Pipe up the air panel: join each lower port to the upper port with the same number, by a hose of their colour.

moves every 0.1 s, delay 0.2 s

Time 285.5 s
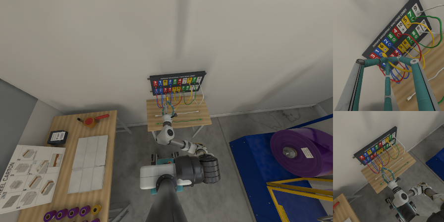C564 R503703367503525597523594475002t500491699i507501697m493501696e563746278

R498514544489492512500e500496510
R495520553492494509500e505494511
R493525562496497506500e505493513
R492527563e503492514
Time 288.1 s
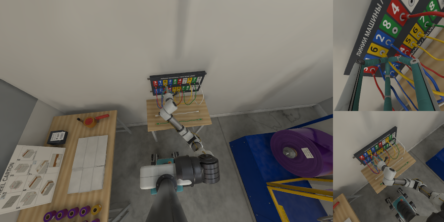C564 R500716409488545589505589456002t500491699i507501697m493501696e556740293

hold
R499501502507500501500
R499502502513500501500
R499504502519500502500
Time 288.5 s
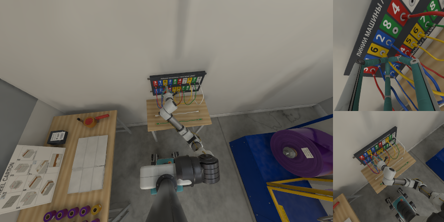C564 R500716409488545589505589456002t500491699i507501697m493501696e556740293

R499504503521500502500e511515466
R497505504522500503500
R497505505521500502500
R496504507516500501500
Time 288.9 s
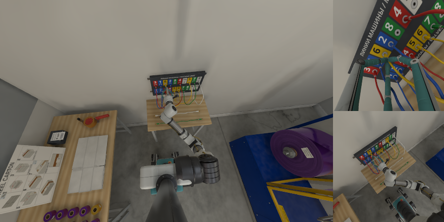C564 R500716411488527596503596474002t500491699i507501697m494500696e559743286

R497502511
R497500514
R498500515
R499499515
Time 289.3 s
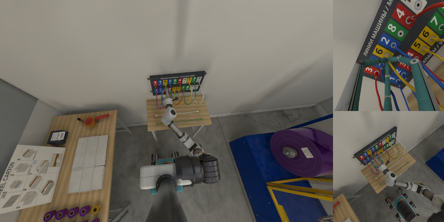C564 R499716413488511599502599489002t500491699i507501696m494500695e559747279

R499500514
hold
hold
hold
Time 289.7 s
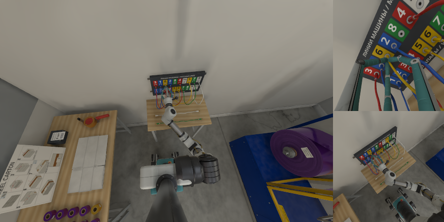C564 R499716415488510599502599490002t500492699i507501696m494500695e559746280

hold
R500499504
R500499498
R500499496
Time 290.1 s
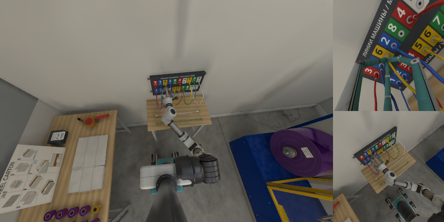C563 R499716415488510599502599490002t500492699i507501696m494500695e559746281

R500499495
hold
R500498497
hold
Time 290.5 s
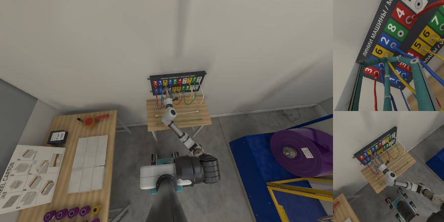C564 R500716412488510599502599490003t500490700i507500696m494498695e559747278

hold
hold
hold
R500498497
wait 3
Rt500493499i509511504m491512505
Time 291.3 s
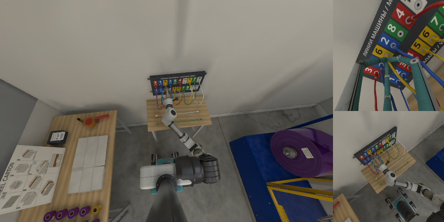C564 R500716411488510599502599490003t500490700i507499696m494498695e560747277

R500497494t500491499i511512505m489514506
R502494480t500494500i512512505m488514506
R503491462500500500500i504503501m492508502
R505487442499502501500t500501500i499498499m496504501e507510464
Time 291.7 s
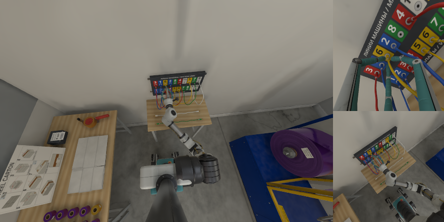C564 R500716411488510599502599490023t500482699i515510700m485510700e560747277

R506486427498504501500t500501500i497497499m499500500e502512453
R507486420497506502500i498498499m504495498e494513447
R508489418496509502500m505494498e488511443
R516497422494514504500e479510440
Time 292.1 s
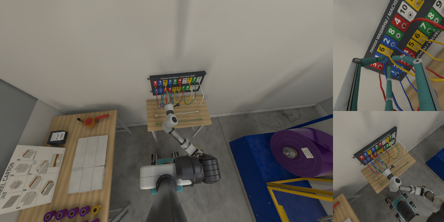C564 R502712393490511599501599489027t500483699i515509700m480514701e562749267

R525506428492520505500e472506438
R537519442489526507500e464504443
R547528456487531508500e460500454
R554537472485534509500
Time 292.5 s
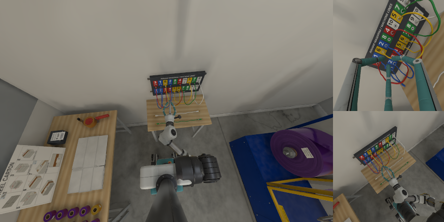C564 R509712368504518598494598482022t500483699i514509699m485509700e557753249

R558541483484536510500
R560545492484537510500
R560546498484536510500
R560547501484535509500e467497525
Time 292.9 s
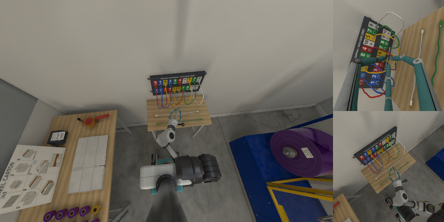C564 R529725358536536586475593472022t500483699i515509699m485509700e544753236

R560548503485534509500e476498534
R559550504485533509500e482498538
R558552506486531509500
R555556507488527508500
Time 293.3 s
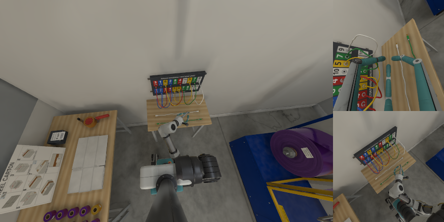C564 R551742357560554559454584471022t500483699i515509699m485509700e533752242

R550558508490523506500
R542558508493516504500
R532552508495511503500
R520536505
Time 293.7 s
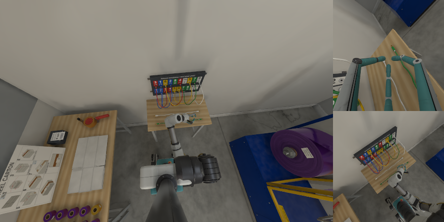C564 R571764357569566528438575477022t500483699i515509699m485509700e530751255

R510518502
hold
R500501499
hold
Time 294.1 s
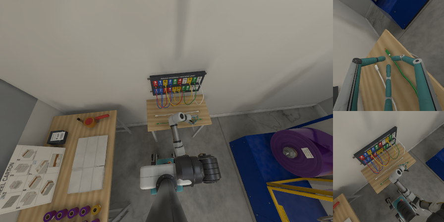C564 R576774358569568523435573478022t500483699i515509699m485509700e532751256

hold
hold
R499498499
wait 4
R499499500
hold
hold
hold
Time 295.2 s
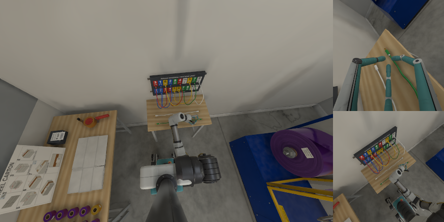C564 R577774358569568523435573478022t500483699i515509699m485509700e532751256

hold
R505504501
R511509504
R515515505
R515518505
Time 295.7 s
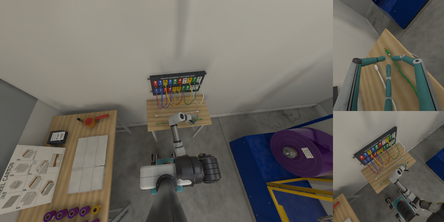C564 R577775359569568523435573478022t500483699i515509699m485509700e532751256

R509519503
R504518501
R501512500
R500506499
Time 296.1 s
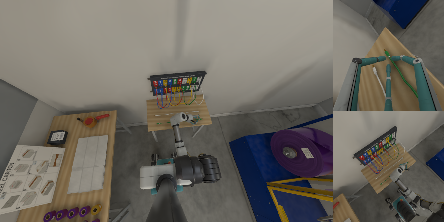C564 R582780360569568523435573478022t500483699i515509699m485509700e536752256

hold
hold
Rm500503501
Ri501503501m500504501
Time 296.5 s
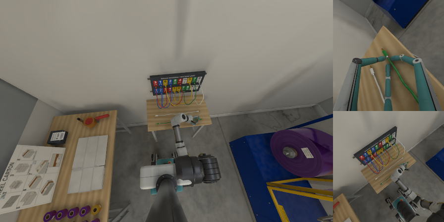C564 R582783361569568523435573478019t500483699i514506699m485506699e536752256

R500501499t500508500i475488489m526488489
hold
Rt500506500i481490491
hold
hold
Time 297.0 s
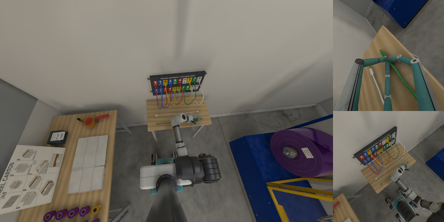C564 R582784361569568523435573478005t500488700i507500696m494500696e536752256

hold
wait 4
R496488499
R494477498
R491468498
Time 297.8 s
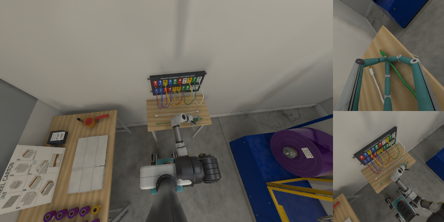C564 R582784361569568523435573478005t500488700i507500696m494500696e536752256

R491468497
R493476498
hold
hold
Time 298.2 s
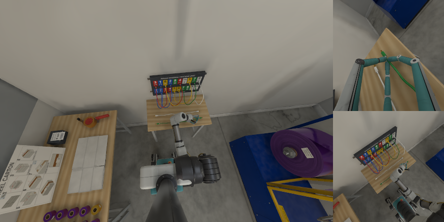C564 R580776360569568524435573478004t500488700i507499696m494499696e534751257

hold
hold
R497494498501492500500
R496489496502483499500
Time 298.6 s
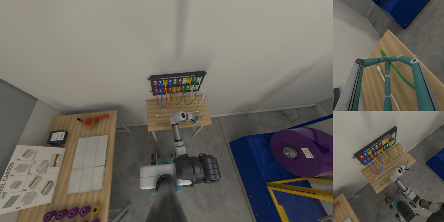C564 R579773360569568523435573478004t500488700i507499696m494499696e534751258

R496480493503473498500
R496471490504467496500
R496457489506465493500
R495446487508466489500
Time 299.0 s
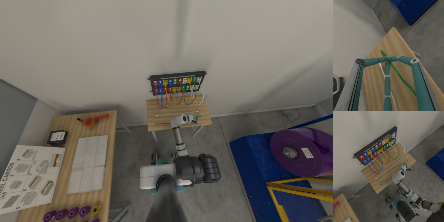C564 R578769360564567538441574468004t500488700i507499696m494500696e538752251

R495439486511469484500e556493448
R495439485514471481500e560487447
R496442488516473479500
R497446491517472480500
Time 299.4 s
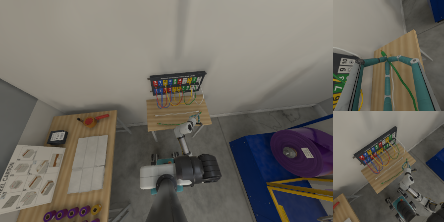C564 R576752358552555565466584457004t500488700i507500696m494499696e554752235

R496452500516470482500
R495457508513468486500
R494467520508469491500
R493477529502472495500
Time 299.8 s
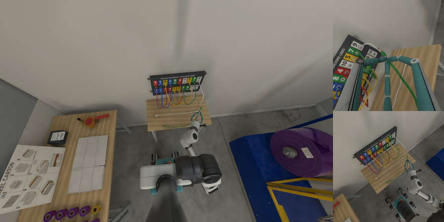C564 R574733358537531588499595468004t500488700i507500696m494499696e576745219

R493488533496478499500
R493496534492484501500
R493501531489488503500
R494504529487491504500e539474547
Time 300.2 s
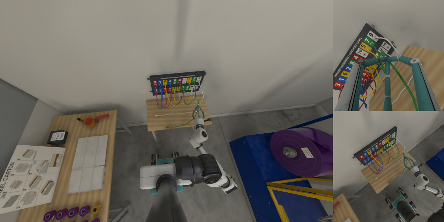C564 R570726368510527596513595472004t500488700i507500696m494499696e602733222

R494505528486493505500e534473547
R494505527485494505500e530472547
R494506528485494505500e527471548
R494506529484494505500e522472548
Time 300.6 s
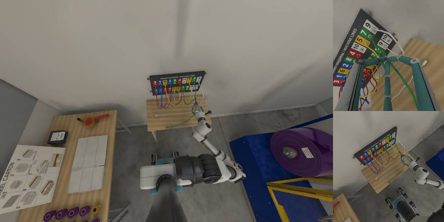C564 R567729377498541591512591460004t500488700i507500696m494499696e615725237

R491510536485494505500e513479551
R488514545487495505500e501489554
R482521554492496503500e485504554
R479526559e472516551
